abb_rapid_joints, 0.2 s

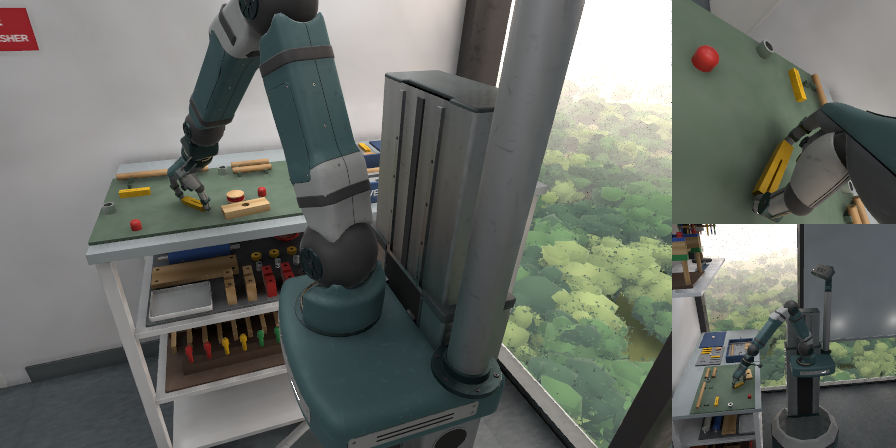R joints 66 14 121 7 -20, 274 -466 27, -16 -14 -98, 64 -77 0, 46, tips 15 5 124, 15 88 125, 7 44 67. Torso joints 472. Base. Camera 221 479 460, -27 -83 -49, -95 31 1
MoveAbsJ [65.7,13.7,120.9,6.7,-19.8], vmax, fine, tool0;
g_MoveTo 45.6;
Set_thumb [14.8,5.4,124.1];
Set_index [14.7,88.2,125.0];
Set_middle [6.6,44.0,67.4];
Set_torso [471.5];
Set_base [0.0,0.0,0.0];

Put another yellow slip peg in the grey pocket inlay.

MoveAbsJ [65.4,11.3,120.3,9.2,-21.8], vmax, fine, tool0;
g_MoveTo 31.1;
Set_thumb [14.8,11.8,124.2];
Set_index [15.0,82.2,125.2];
Set_middle [6.5,44.0,67.3];
